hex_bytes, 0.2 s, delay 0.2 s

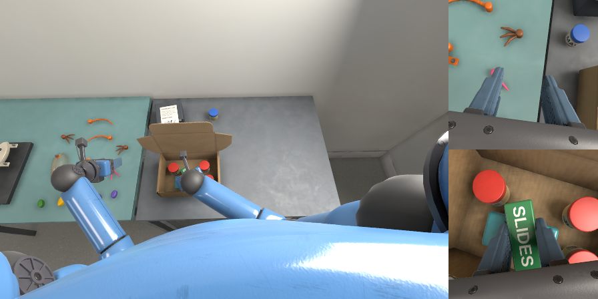R -146 839 291, -23 89 39, 86 0 50, 34. L -419 745 314, -1 83 56, 100 0 2, 51. Base. Camera 892, 0 90 44, 100 0 0

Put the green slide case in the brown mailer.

8008008008008008007A580080080080080080073D800800800
